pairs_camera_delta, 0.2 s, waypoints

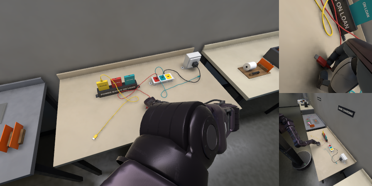R 68 89 831, 22 38 90, -60 -68 43, 0, tips 15 31 91, 15 48 91, 5 36 62, -8 34 55, -18 33 50. Base. Head -61 53. Camera 718, 0 -60 -80

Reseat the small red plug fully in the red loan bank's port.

position x=+0 y=+0 z=+0 rotation rx=+1.5 ry=+3.1 rz=-2.4 thumb thumb_x=+0 thumb_y=+1 thumb_z=-1 index index_x=-1 index_y=+0 index_z=+0 middle middle_x=+0 middle_y=+0 middle_z=+0 ring ring_x=-1 ring_y=+0 ring_z=+0 little little_x=+0 little_y=+0 little_z=+0 | base forward=+0 left=+0 turn_left=+0.0 | head pan=+0.1 tilt=+0.0
